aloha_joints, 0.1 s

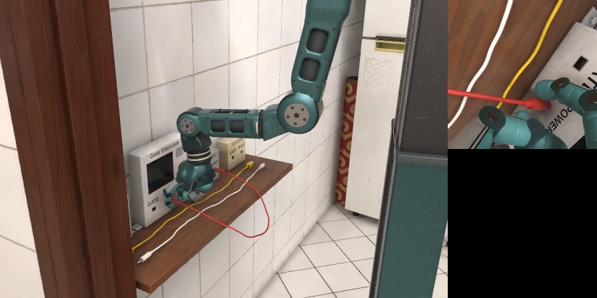R joints 2 3 82 2 -96 12, 443 -26 40, 48 -12 -87, 84 -21 50, 35, tips 0 29 106, 21 12 152, -21 12 152. Torso joints 795. Base. Camera 12 959 611, 28 -89 -36, -96 -29 -1
[0.040, 0.054, 1.439, 0.035, -1.668, 0.207, 0.24, 0.000, 0.029, 0.106, 0.021, 0.012, 0.152, -0.021, 0.012, 0.152, 0.795, 0.000, 0.000, 0.000]

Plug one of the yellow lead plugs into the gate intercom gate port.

[0.037, 0.035, 1.486, 0.035, -1.695, 0.212, 0.23, 0.000, 0.029, 0.106, 0.020, 0.012, 0.152, -0.020, 0.012, 0.151, 0.795, 0.000, 0.000, 0.000]
